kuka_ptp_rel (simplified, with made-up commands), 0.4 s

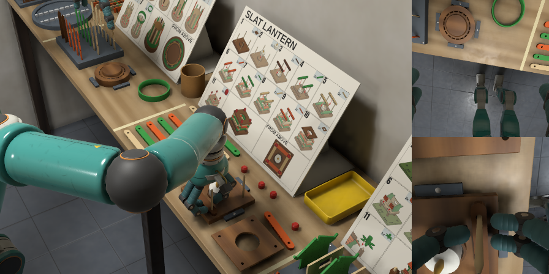R joints 112 101 -97 112 98 -71 -139, 451 -398 21, 0 0 -100, -99 13 0, 19, tips 0 -19 129, 12 18 131, -12 17 131. L joints 136 61 -75 91 -67 104 -27, 509 129 263, 0 0 -100, 0 -100 0, 126, tips 0 75 145, 12 -74 147, -12 -74 147. Torso joints 361. Base. Camera -110 -1078 953, 49 60 -64, 77 -63 0

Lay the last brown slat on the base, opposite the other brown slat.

R: PTP_REL {A1 5.30, A2 2.86, A3 6.36, A4 -0.19, A5 4.85, A6 -10.90, A7 -0.18}
R: GRIP(19.1)
